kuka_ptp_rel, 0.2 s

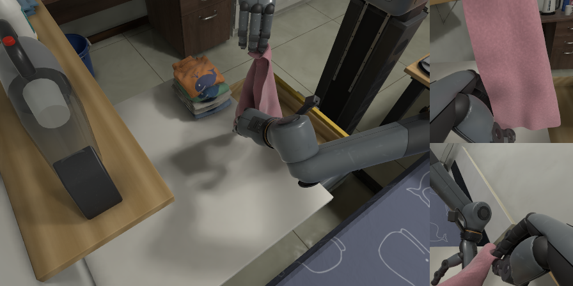R joints 67 58 -62 132 49 -55 50, 503 52 1110, 17 20 -97, 66 71 26, 0, tips 16 41 122, 24 55 124, 6 56 124, -13 51 121. L joints 52 55 -72 74 -50 60 127, 507 104 887, -45 -18 -88, -38 93 0, 29, tips 17 -24 124, 26 -69 125, 6 -70 124, -15 -70 121. Torso joints 687. Base. Camera 879 423 1496, -34 -47 -82, -81 58 0

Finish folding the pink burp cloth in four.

L: GRIP(21.7)
L: SET_thumb({thumb_x 0.0, thumb_y -1.2, thumb_z 0.0})
L: SET_index({index_x -0.2, index_y 2.4, index_z 0.1})
L: SET_middle({middle_x 0.0, middle_y 2.5, middle_z 0.1})
L: SET_ring({ring_x 0.2, ring_y 2.5, ring_z 0.0})
